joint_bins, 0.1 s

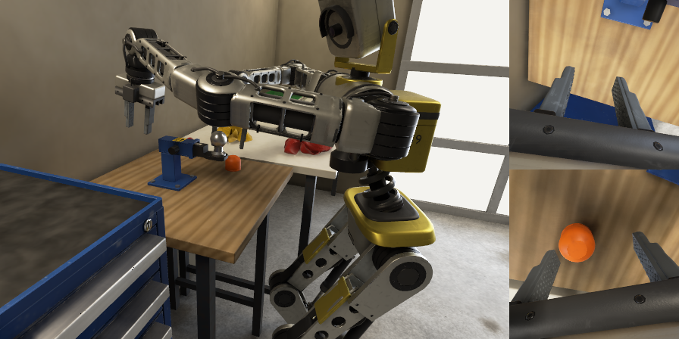R joints 108 78 -107 127 93 -79 126, 360 -286 95, 12 12 -99, 97 19 14, 85. L joints 94 -7 -67 42 74 -95 118, 574 -57 205, 17 -15 -97, -92 32 -21, 45. Torso joints 337. Base. Camera 282 782 426, -1 -93 -37, -100 0 4

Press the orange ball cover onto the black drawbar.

134 125 120 128 129 123 127 198 128 128 128 128 128 128 128 104 128 128 128 128
